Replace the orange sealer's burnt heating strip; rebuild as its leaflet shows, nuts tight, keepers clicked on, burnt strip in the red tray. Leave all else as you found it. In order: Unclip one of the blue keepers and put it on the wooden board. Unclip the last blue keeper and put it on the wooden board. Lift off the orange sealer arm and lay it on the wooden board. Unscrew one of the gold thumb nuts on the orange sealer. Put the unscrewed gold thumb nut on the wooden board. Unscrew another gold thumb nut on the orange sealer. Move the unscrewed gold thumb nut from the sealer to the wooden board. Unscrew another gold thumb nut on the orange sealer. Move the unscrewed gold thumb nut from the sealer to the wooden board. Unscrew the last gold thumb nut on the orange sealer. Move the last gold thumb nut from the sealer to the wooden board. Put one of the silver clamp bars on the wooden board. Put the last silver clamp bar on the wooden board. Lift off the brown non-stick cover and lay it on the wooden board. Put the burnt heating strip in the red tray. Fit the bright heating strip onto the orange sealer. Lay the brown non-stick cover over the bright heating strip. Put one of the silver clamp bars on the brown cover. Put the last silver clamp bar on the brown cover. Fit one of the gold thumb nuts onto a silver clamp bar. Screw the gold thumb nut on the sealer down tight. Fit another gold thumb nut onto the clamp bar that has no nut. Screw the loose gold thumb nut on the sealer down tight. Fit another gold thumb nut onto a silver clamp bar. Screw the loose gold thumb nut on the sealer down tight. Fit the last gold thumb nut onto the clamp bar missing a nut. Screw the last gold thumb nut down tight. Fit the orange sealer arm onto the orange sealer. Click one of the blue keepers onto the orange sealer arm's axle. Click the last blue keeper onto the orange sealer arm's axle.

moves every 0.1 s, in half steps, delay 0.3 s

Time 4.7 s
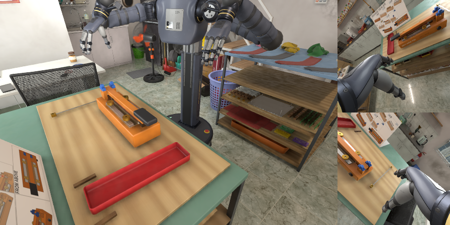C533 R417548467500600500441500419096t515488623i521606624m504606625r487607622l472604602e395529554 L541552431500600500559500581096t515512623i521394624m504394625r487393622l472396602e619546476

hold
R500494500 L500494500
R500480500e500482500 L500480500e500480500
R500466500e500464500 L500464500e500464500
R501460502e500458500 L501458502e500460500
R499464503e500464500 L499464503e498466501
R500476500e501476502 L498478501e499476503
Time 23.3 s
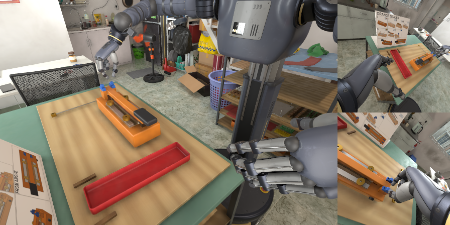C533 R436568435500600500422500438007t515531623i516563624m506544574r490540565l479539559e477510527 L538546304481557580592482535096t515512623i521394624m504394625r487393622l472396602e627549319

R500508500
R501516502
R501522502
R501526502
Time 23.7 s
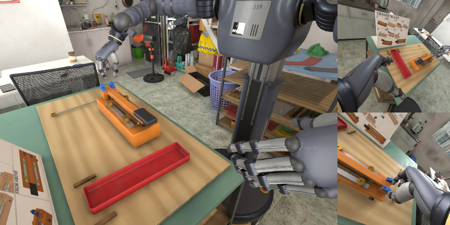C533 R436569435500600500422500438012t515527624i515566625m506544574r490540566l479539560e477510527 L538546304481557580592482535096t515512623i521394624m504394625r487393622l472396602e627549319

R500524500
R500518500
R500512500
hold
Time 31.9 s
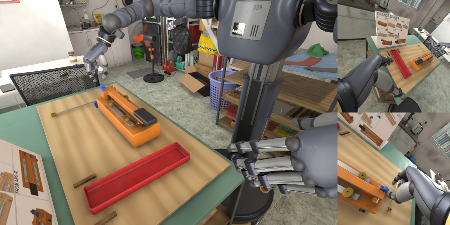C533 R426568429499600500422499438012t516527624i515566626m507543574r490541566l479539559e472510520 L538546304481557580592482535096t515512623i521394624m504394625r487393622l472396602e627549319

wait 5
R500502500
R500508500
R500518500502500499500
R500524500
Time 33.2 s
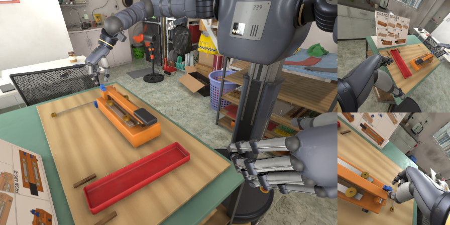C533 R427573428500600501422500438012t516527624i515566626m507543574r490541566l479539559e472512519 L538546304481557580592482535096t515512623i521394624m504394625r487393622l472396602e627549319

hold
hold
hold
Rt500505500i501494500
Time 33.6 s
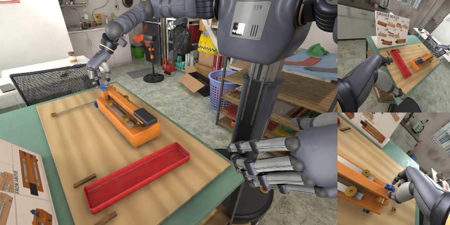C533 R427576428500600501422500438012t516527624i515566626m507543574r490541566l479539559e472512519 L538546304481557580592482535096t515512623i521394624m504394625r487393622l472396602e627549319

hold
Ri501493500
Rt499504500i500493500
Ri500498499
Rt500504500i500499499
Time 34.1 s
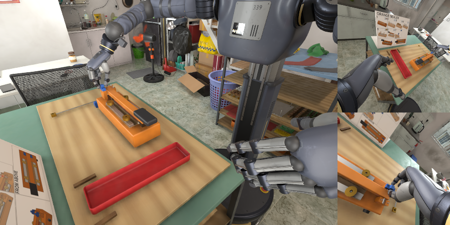C533 R427576428500600501422500438005t516532624i516561626m507543574r490541566l479539559e472512519 L538546304481557580592482535096t515512623i521394624m504394625r487393622l472396602e627549319

Rt501506498i502489497
Rt502519493i504475491m500500497r500500497l500500498
Rt504530486i507464482
R503500501t504533483i506462478m500500497r500500497l501500497
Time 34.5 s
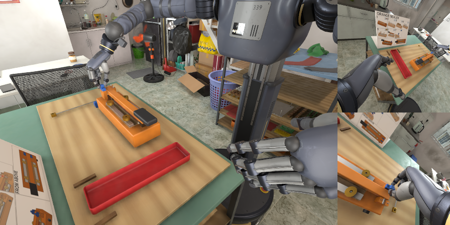C533 R427576428500600501422500438002t515534624i516560626m507543574r490541566l479539559e472512519 L538546304481557580592482535096t515512623i521394624m504394625r487393622l472396602e627549319

R504496500t503534483i505463479m500500497r500500497
R503492501m500500497r500500497l501501498
R503482501m500500497r500500497l501501498
R503470501t505533483m500500497r500500497l500500498
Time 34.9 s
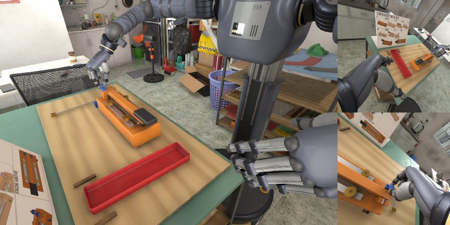C533 R427576428500600500422500438000t515536624i516558626m507543570r490540562l479539556e472512519 L538546304481557580592482535096t515512623i521394624m504394625r487393622l472396602e627549319

R503462501m500500497l500500498
R500462500m500500497r500501497l500500498
R498466501
R500476500m500501498l500501498
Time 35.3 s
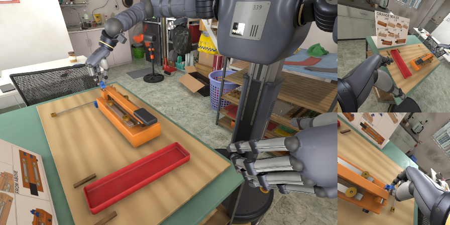C533 R427570428500600500422500438000t515536624i516558626m507543567r490540559l479540553e472511519 L538546304481557580592482535096t515512623i521394624m504394625r487393622l472396602e627549319

R500486500
Rm500501498r499501499
R500498500
hold
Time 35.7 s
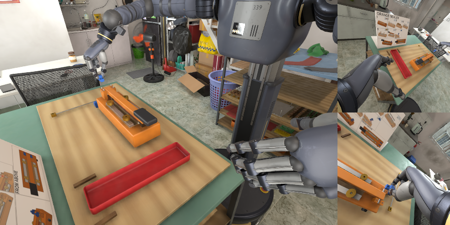C533 R427565428500600500422500438000t515536624i516558626m507544564r490541557l478541551e472510520 L538546304481557580592482535096t515512623i521394624m504394625r487393622l472396602e627549319

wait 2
R496506497t505527488i506468484r500501499l500501500
R488514495t504522491i505473488
R472532486t504519493i504476490
R457552475499500498500t503517494i503478492
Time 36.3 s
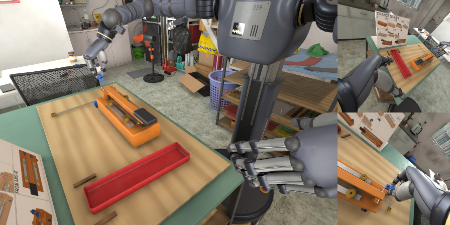C533 R427565428500600500422500438001t515536624i516558626m507545563r490542556l478541551e472510519 L538546304481557580592482535096t515512623i521394624m504394625r487393622l472396602e627549319

R445568470t503516494i503480492e475514450
R436576466498502501500t503515495i498482492
R433578464t507513496i494483492
R436580466498502501500t508514496i499484494
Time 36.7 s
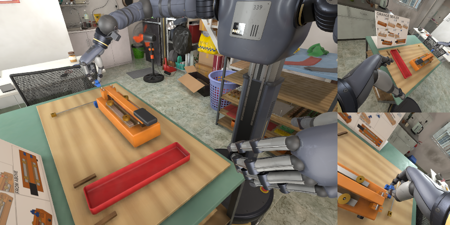C533 R420574424501600500422501438000t514535624i525555627m507545563r490543556l478542551e468513512 L538546304481557580592482535096t515512623i521394624m504394625r487393622l472396602e627549319

R443570470t507514496i502486495
R453558476t502514495i502487495
R471544484498500501500t500514496
R487532493
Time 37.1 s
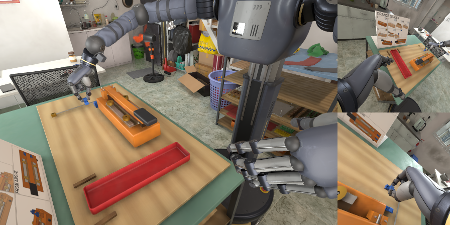C533 R406591416501600500421501439002t518533624i516557626m507545563r490543556l478542551e463520496 L538546304481557580592482535096t515512623i521394624m504394625r487393622l472396602e627549319

R496520500t499513496
R498510501
R500504500
hold
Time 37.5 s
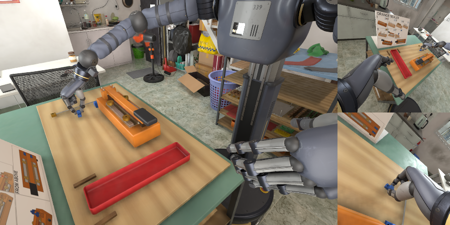C533 R400600413502600499421500438002t518533625i516557626m507545563r490543556l478542551e463525490 L538546304481557580592482535096t515512623i521394624m504394625r487393622l472396602e627549319

hold
hold
Rt500506498i501493498
Rt501500500i500499500
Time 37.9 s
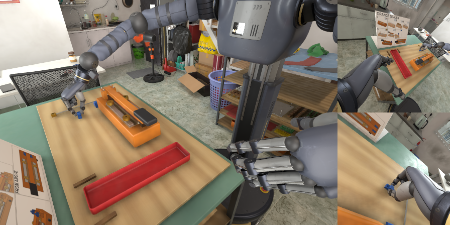C533 R400601413501600499421500439002t517533624i516557626m507545563r490543556l478542551e463525490 L538546304481557580592482535096t515512623i521394624m504394625r487393622l472396602e627549319

Rt500499500i500502500
Rt500498500i500503500
Rt500497500i500504500
Rt499493500i499508500m500500502r500499502l500499501
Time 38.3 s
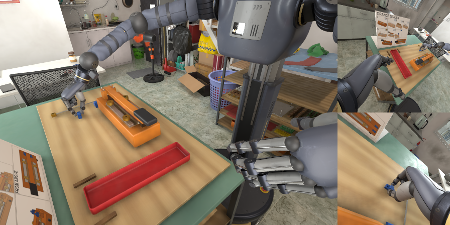C533 R400601413501600499421500439005t517532625i516558626m507545563r490543556l478542551e463525490 L538546304481557580592482535096t515512623i521394624m504394625r487393622l472396602e627549319

Rt499496500i499507499m500497504r500498506l501497503
Rt498499500i499504499m500499507r500499504l500499503
Rm500500504l500500504
Rm499500503r500499505l501499505
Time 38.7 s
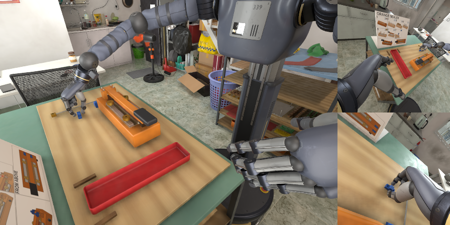C533 R400601413501600499421500439013t517526625i515566626m507544565r490541558l478541552e463525490 L538546304481557580592482535096t515512623i521394624m504394625r487393622l472396602e627549319

Rm499500502r500499505l501500503
Ri500499500r500499505l500500502
R500498500m500500502r500500502l500500502
R500492500m500500502l500500501
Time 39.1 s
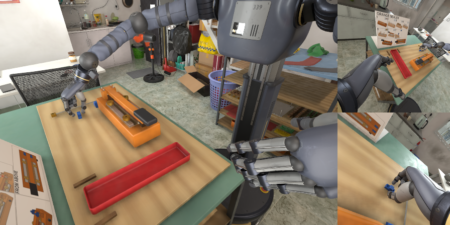C533 R400601413501600499421500439012t515527625i515567625m506543570r490540564l479540558e463525490 L538546304481557580592482535096t515512623i521394624m504394625r487393622l472396602e627549319

R500484500m500500502l501500501
R500476500m500500502l501499501
R500474500e498484505
R500480500m500501502e497484504
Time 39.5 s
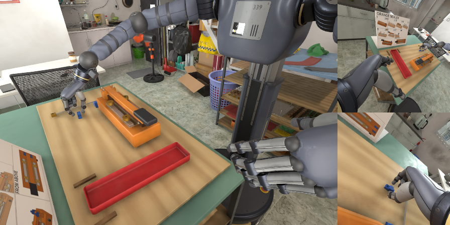C533 R400599413501600499421500439012t515527625i515567625m506543572r490540566l478540559e463524491 L538546304481557580592482535096t515512623i521394624m504394625r487393622l472396602e627549319

R502490499
hold
R500498500
hold
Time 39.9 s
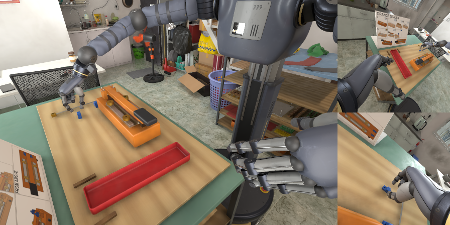C533 R400595413501600499421500439012t515527625i515567625m506543574r490540566l479539560e462522492 L538546304481557580592482535096t515512623i521394624m504394625r487393622l472396602e627549319

hold
Rt500499500i500502500m500500501
Rt500491501i500512502m499501512
Rt499477502i504525502m498513534
Rt500467499i507532499m499543546
Rt500471497i507525497m499557536
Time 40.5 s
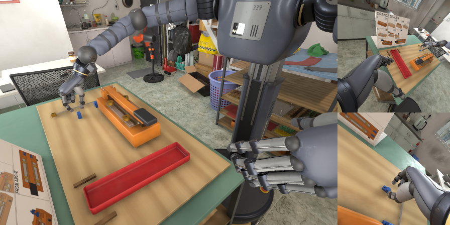C533 R400595413501600499421500439017t515525625i515571626m506543577r490540566l479539560e462521492 L538546304481557580592482535096t515512623i521394624m504394625r487393622l472396602e627549319

Ri505514497m502543515
Rt500492498m502525502
hold
hold
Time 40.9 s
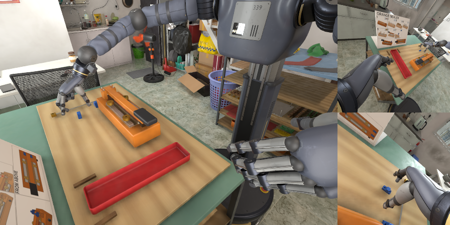C533 R400595413501600499421500439095t515490624i522604625m505596626r490540566l479539560e462521492 L538546304481557580592482535096t515512623i521394624m504394625r487393622l472396602e627549319

R504494500t500508501i500492501m500489499
R512486498t500511501i500488501
R529466491t500514501i500487500m500489500
R547446486t500512500i500489500m500487500
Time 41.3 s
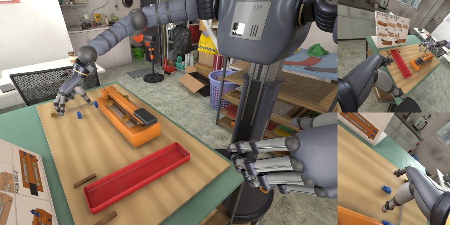C533 R400595413501600499421500438096t515490624i523603625m506603626r490540566l479539560e462521492 L538546304481557580592482535096t515512623i521394624m504394625r487393622l472396602e627549319

R563432482t500513500i500488500m500488500
R574430478t500513500i500488500m500488500
R586440474502498499500t500511500i500489500m500490500
R596456471t500504500i501500500m500498500l500500499
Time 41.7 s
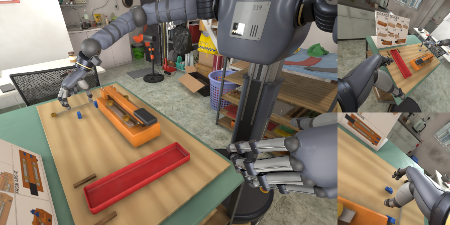C533 R410584410501600498421500439063t515507624i523586626m506585625r490540566l479539560e463517497 L538546304481557580592482535096t515512623i521394624m504394625r487393622l472396602e626549319

R602474470i500498500m500498500l500501500e498488496
R605488468l500501500e496492488
R607496467502498499500t500505499i500495499m500496499r500500499l500500499e494500476
R604498469t500501500i500499500m500499500r500501500l500499500e493504470
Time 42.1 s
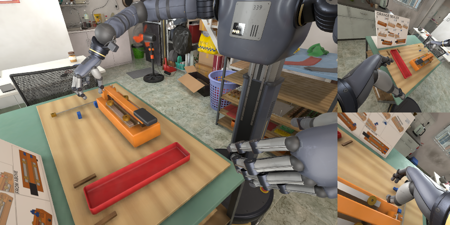C533 R431574404500600499421500438048t515516624i524579626m506578625r490540566l479539559e463514499 L538546304481557580592482535096t515512623i521394624m504394625r487393622l472396602e626549319

R594498472t500506500i500497500m500498500r500500499l500500499
R578498476t500499500i500501500m500501500r500500501l500500501
R550498484500498500500t500504500i500498500m500498500r500499500l501500500
R527500492t500499500i500501500m500500501r500500501
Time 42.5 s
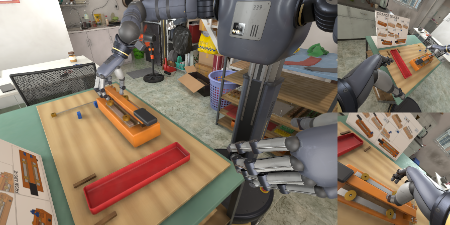C533 R453573397500600500422500438042t515518624i524575625m506576625r490540566l479539559e462514493 L538546304481557580592482535096t515512623i521394624m504394625r487393622l472396602e626549319

R511500499500500500500t500499500
hold
R500500500
hold
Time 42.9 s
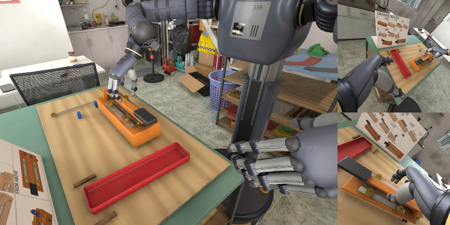C533 R461573395500600500422500437041t515519624i523575625m506575626r490540566l479539559e461515490 L538546304481557580592482535096t515512623i521394624m504394625r487393622l472396602e626549319

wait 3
R500504500
R500510500
R500520500
R500526500503502501500
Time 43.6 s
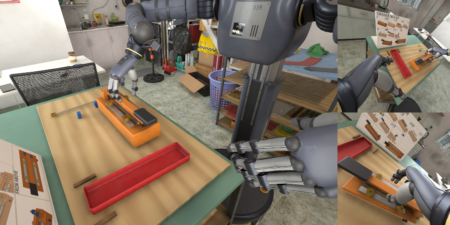C533 R461573395500600500422500437042t515518624i523575625m506576626r490540566l479539559e461515490 L538546304481557580592482535096t515512623i521394624m504394625r487393622l472396602e627549319

R500528500
R500526500500500500500
R500520500
R498512501
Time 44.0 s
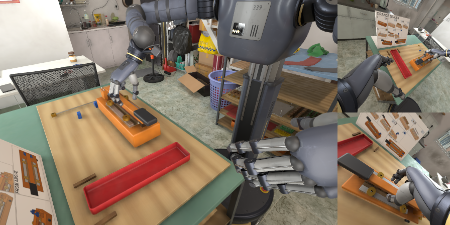C533 R461578395500600501422500438042t515518624i523575625m506576626r490540566l479539559e461518489 L538546304481557580592482535096t515512623i521394624m504394625r487393622l472396602e627549319

R500504500
hold
R500500500
hold
